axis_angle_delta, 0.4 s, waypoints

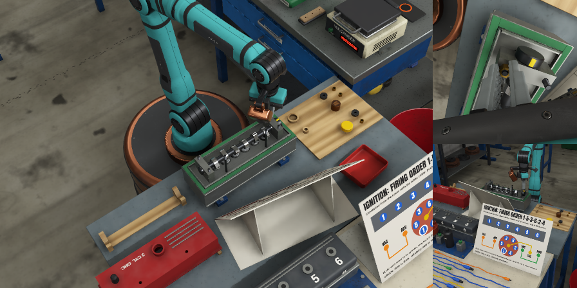R 491 58 162, 0 0 -100, 86 51 0, 12. Camera 1324 -681 1553, -49 31 -81, 61 79 -7

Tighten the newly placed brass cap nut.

position: 0.1 -0.1 0.1; rotation: 0.00 0.00 -1.00 54.9; gripper: 0.0
